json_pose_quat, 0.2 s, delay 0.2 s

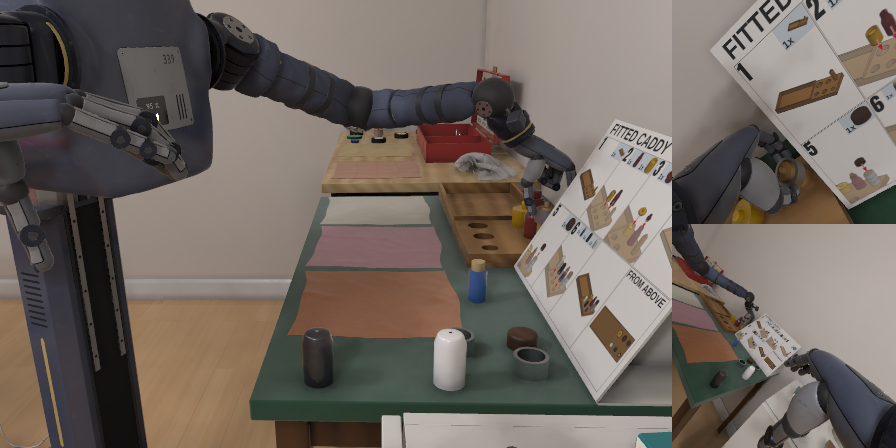R 359 -341 1032, 29 41 -87, 50 71 50, 96, tips 15 -12 123, 21 106 124, 4 106 125, -13 107 122, -28 104 102. L 607 429 853, 0 0 -100, -93 -37 0, 35, tips 15 -20 124, 24 -70 125, 7 -70 125, -10 -43 56, -22 -42 51. Base. Camera 715 -664 1150, -42 86 -29, 90 43 -3
{"right": {"position": [0.359, -0.341, 1.032], "rotation": [0.078, 0.289, 0.922, 0.246], "gripper": 0.096, "thumb": [0.015, -0.012, 0.123], "index": [0.021, 0.106, 0.124], "middle": [0.004, 0.106, 0.125], "ring": [-0.013, 0.107, 0.122], "little": [-0.028, 0.104, 0.102]}, "left": {"position": [0.607, 0.429, 0.853], "rotation": [0.001, -0.828, 0.560, 0.000], "gripper": 0.035, "thumb": [0.015, -0.020, 0.124], "index": [0.024, -0.070, 0.125], "middle": [0.007, -0.070, 0.125], "ring": [-0.010, -0.043, 0.056], "little": [-0.022, -0.042, 0.051]}, "base": [0.000, 0.000, 0.000]}

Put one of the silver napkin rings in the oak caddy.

{"left": {"position": [0.607, 0.430, 0.842], "gripper": 0.020, "thumb": [0.016, -0.033, 0.122], "index": [0.023, -0.063, 0.123], "middle": [0.006, -0.064, 0.123], "ring": [-0.011, -0.042, 0.056], "little": [-0.021, -0.041, 0.051]}}
